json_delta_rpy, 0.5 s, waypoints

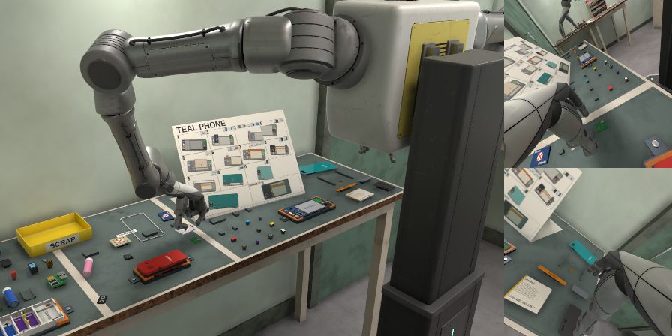R 370 -467 131, 0 0 -100, 100 -3 0, 104, tips 9 -10 133, 25 112 135, 7 113 135, -11 113 131. L 488 229 41, -9 0 -100, 0 100 0, 14, tips 16 -29 122, 18 -72 124, 7 -47 81, -11 -44 71. Base. Camera -518 901 697, 69 -62 -37, -66 -75 2

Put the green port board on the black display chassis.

{"right": {"position": {"x": -0.1, "y": 0.0, "z": 0.1}, "index": {"index_x": 0.0, "index_y": -0.1, "index_z": 0.0}, "middle": {"middle_x": 0.0, "middle_y": -0.1, "middle_z": 0.0}, "ring": {"ring_x": 0.0, "ring_y": -0.1, "ring_z": 0.0}}, "left": {"position": {"x": -10.9, "y": -1.7, "z": -37.6}, "rotation": {"roll": -0.2, "pitch": -0.1, "yaw": -0.9}, "grip": 0.14, "thumb": {"thumb_x": -0.4, "thumb_y": 0.1, "thumb_z": 0.0}, "index": {"index_x": -0.4, "index_y": -0.1, "index_z": 0.0}, "middle": {"middle_x": 0.0, "middle_y": 0.0, "middle_z": 0.1}, "ring": {"ring_x": 0.0, "ring_y": 0.0, "ring_z": 0.1}}, "base": {"forward": 0.1, "left": 0.0, "turn_left": 0.0}}
